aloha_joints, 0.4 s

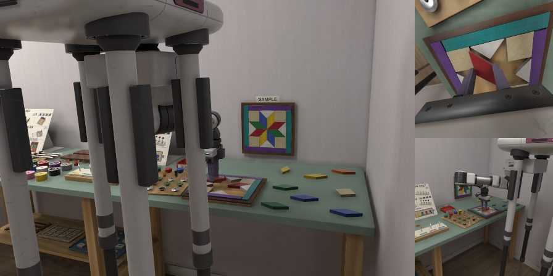R joints -62 96 105 141 97 75 11, 534 -35 60, -1 0 -100, 100 0 -1, 37. Torso joints 667. Base. Camera -609 -487 479, 90 37 -21, 37 -93 -4
[-1.084, 1.682, 1.837, 2.467, 1.701, 1.315, 0.187, 0.34, 0.667, 0.000, 0.000, 0.000]

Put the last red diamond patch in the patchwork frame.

[-1.071, 1.656, 1.896, 2.454, 1.761, 1.297, 0.175, 0.30, 0.667, 0.000, 0.000, 0.000]
